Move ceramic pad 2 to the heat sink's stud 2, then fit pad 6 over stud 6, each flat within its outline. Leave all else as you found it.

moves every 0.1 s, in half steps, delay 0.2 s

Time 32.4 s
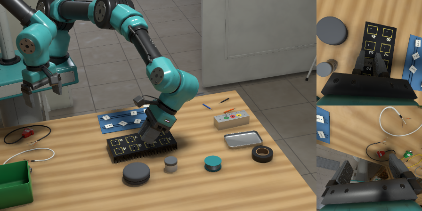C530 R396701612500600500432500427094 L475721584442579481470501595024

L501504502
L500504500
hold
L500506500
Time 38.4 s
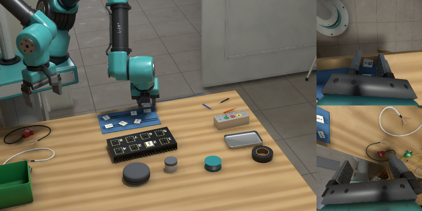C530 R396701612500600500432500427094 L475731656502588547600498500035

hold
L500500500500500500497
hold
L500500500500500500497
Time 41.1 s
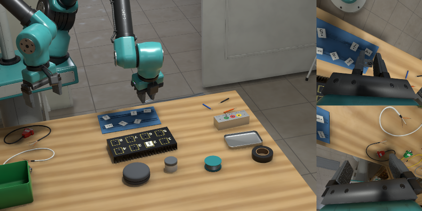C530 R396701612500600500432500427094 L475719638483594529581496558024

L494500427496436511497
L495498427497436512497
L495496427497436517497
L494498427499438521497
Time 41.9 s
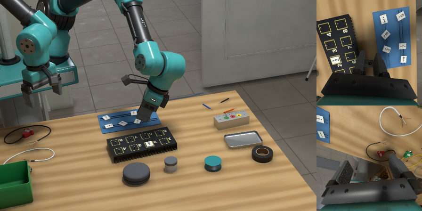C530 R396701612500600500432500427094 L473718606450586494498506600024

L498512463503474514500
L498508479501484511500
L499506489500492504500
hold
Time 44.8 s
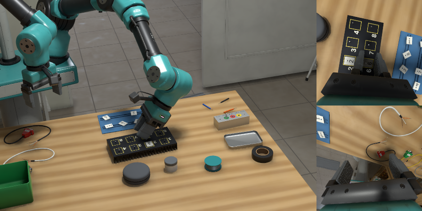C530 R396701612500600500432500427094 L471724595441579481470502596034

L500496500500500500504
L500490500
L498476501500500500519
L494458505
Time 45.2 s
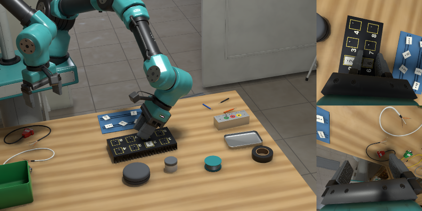C530 R396701612500600500432500427094 L471723595441579481470502595035

L488444512500500500524
L481438520
L479442521500500500519
L482456518
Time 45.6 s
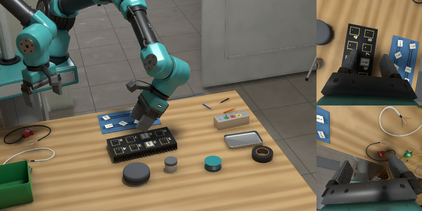C530 R396701612500600500432500427094 L469712598442579480470502595068

L490474512
L495488504
L498498501
L500500500
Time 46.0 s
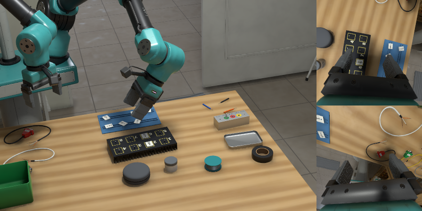C530 R396701612500600500432500427094 L466705600442579480470502595080

hold
hold
hold
hold
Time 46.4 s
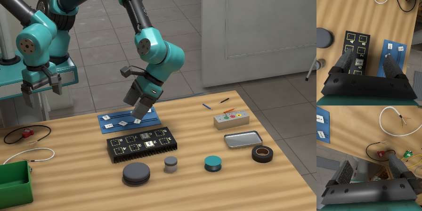C530 R396701612500600500432500427094 L466705600442579480470502595080

hold
hold
hold
hold
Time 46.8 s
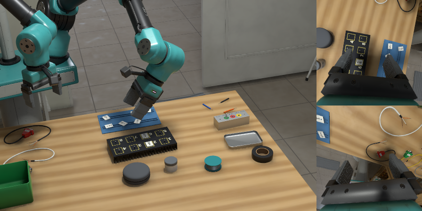C530 R396701612500600500432500427094 L466705600442579480470502595080

done
